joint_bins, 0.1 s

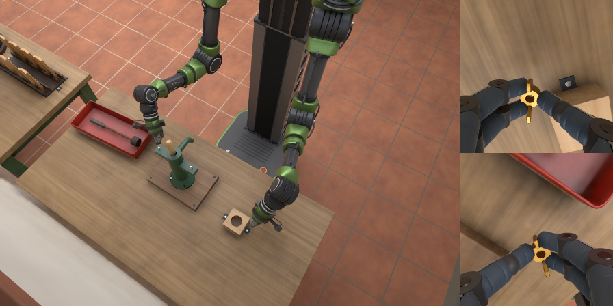R joints 10 4 105 -149 83 -49, 528 -245 892, 0 -1 -100, -74 -67 1, 5, tips 0 -10 144, 12 9 146, -12 14 146. L joints 16 17 91 25 -75 141, 613 324 908, 1 0 -100, 92 -40 1, 6, tips 0 9 145, 12 -15 147, -12 -13 146. Torso joints 672. Base. Camera 930 396 2101, -37 -25 -89, -54 84 -1

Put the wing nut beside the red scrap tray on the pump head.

126 135 131 128 137 133 0 128 128 128 128 128 128 128 128 128 121 129 135 129 118 129 0 128 128 128 128 128 128 128 128 128 128 128 128 128
